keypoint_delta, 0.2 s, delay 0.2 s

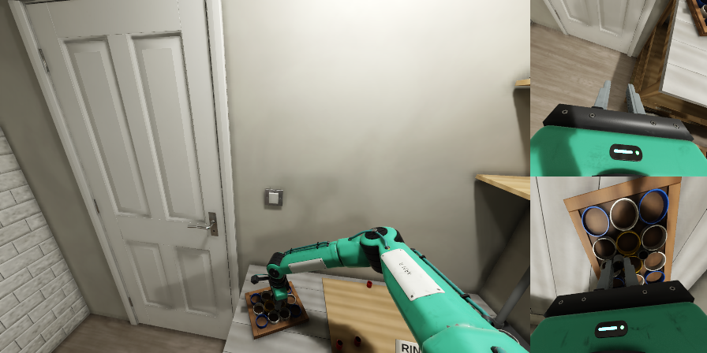R 51 776 549, 1 100 0, -25 0 97, 20. L -328 741 175, -1 73 68, 100 1 1, 30. Base. Camera 1604, 0 35 94, 100 0 0

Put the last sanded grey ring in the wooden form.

R500508501495500519505500481 L500500500500500500500500500 B500500500
